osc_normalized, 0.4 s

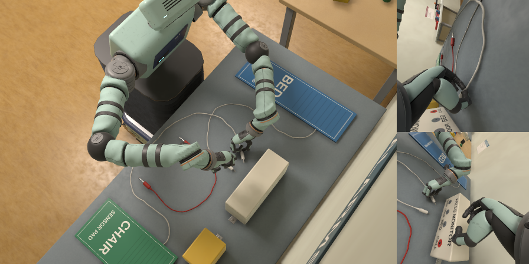R 614 -256 987, 18 -9 -98, 43 90 0, 13, tips 14 21 91, 14 58 92, 5 36 63. L 586 -122 806, 32 -29 -90, 67 74 0, 0, tips 15 -29 91, 16 -44 92, 5 -36 62. Base. Camera 882 -588 2280, -30 27 -92, 77 64 -6

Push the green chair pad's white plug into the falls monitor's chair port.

[0.000, 0.000, 0.000, 0.000, 0.000, 0.000, 0.66, 0.000, 0.000, 0.000, 0.000, 0.000, 0.000, 0.000, 0.000, 0.000, 0.007, 0.009, 0.169, 0.022, 0.025, 0.275, 1.00, -0.005, 0.011, 0.010, -0.005, -0.012, 0.007, 0.000, 0.000, -0.017, 0.000, 0.000, 0.000]
